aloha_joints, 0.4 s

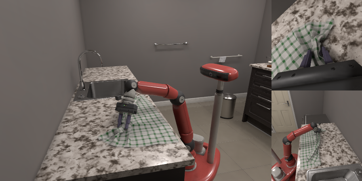R joints 68 8 39 68 19 79 -40, 516 -208 938, 57 14 -81, 19 -98 -3, 34. Torso joints 183. Camera 1134 317 1415, -77 -54 -33, -57 82 -3
[1.188, 0.146, 0.677, 1.179, 0.337, 1.387, -0.701, 0.31, 0.183]

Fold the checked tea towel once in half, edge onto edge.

[1.157, 0.166, 0.674, 1.075, 0.331, 1.392, -0.639, 0.31, 0.183]
